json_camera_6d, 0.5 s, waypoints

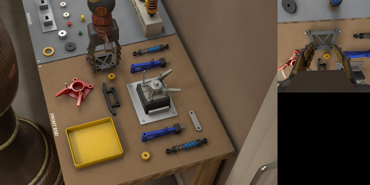R -116 -104 1480, -2 58 82, 96 -23 19, 69. Camera 1191, 2 -58 -82
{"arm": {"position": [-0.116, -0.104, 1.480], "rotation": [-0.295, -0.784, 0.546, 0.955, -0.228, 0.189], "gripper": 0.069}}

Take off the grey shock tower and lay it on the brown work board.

{"arm": {"position": [-0.116, -0.101, 1.482], "rotation": [-0.296, -0.784, 0.545, 0.955, -0.230, 0.188], "gripper": 0.060}}
